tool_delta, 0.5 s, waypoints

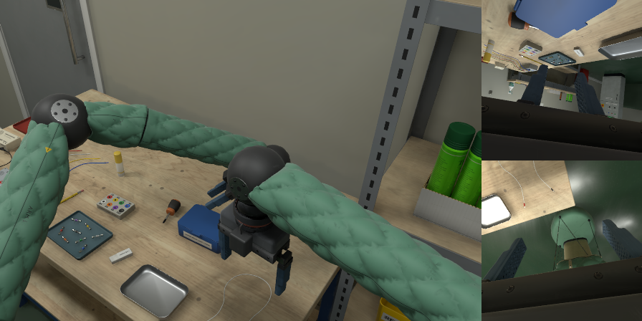R 31 595 492, 0 100 0, 77 0 -63, 110. L -66 775 877, -76 64 4, -5 0 -100, 40. Camera 940, 1 59 81, 100 -2 0

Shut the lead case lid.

R500500500500500500500 L492501471
